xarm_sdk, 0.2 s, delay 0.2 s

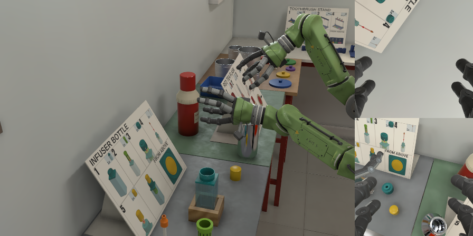R 547 -130 354, 68 35 -65, 47 -88 0, 99, tips 18 -58 147, 18 58 147, -18 58 147, -18 -58 147. L 616 75 317, 98 17 9, -17 59 79, 113, tips 18 64 147, 18 -65 147, -18 -65 147, -18 64 147. Base. Camera 197 1081 815, 41 -80 -45, -90 -44 -2
right.set_servo_cartesian([547.4, -129.9, 354.0, 179.7, -49.8, 28.1])
right.set_gripper_position(670)
right.move_thumb(18.4, -57.5, 146.9)
right.move_index(18.4, 57.9, 146.7)
right.move_middle(-18.4, 57.9, 146.7)
right.move_ring(-18.4, -57.9, 146.7)
left.set_servo_cartesian([615.7, 74.7, 316.8, 83.6, 37.5, 96.0])
left.set_gripper_position(761)
left.move_thumb(18.4, 64.4, 146.7)
left.move_index(18.4, -64.5, 146.6)
left.move_middle(-18.4, -64.5, 146.6)
left.move_ring(-18.4, 64.5, 146.6)
base.move(0.0, 0.0, 0.0)

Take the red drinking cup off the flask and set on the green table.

right.set_servo_cartesian([548.0, -129.5, 355.2, 179.8, -50.1, 28.1])
right.set_gripper_position(672)
right.move_thumb(18.4, -57.6, 146.9)
right.move_index(18.4, 58.3, 146.6)
right.move_middle(-18.4, 58.3, 146.6)
right.move_ring(-18.4, -58.2, 146.6)
left.set_servo_cartesian([624.5, 74.4, 307.3, 80.3, 6.1, 78.5])
left.set_gripper_position(766)
left.move_thumb(18.4, 64.9, 146.9)
left.move_index(18.4, -64.4, 147.1)
left.move_middle(-18.4, -64.4, 147.1)
left.move_ring(-18.4, 64.3, 147.1)
